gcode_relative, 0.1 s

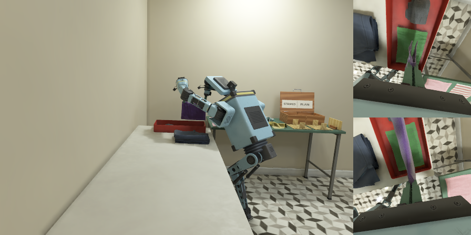R 431 40 286, 11 10 -99, 68 -73 0, 3. L 579 178 287, -12 -9 -99, 69 -73 -2, 3. Base. Camera -1203 1934 597, 72 -67 -19, -68 -74 3

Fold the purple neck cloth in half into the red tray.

T1 G91 G1 X0.0 Y0.0 Z0.0 A0.0 B0.0 C0.0 S0.0
T2 G91 G1 X0.0 Y0.0 Z0.0 A0.0 B0.0 C0.0 S0.0
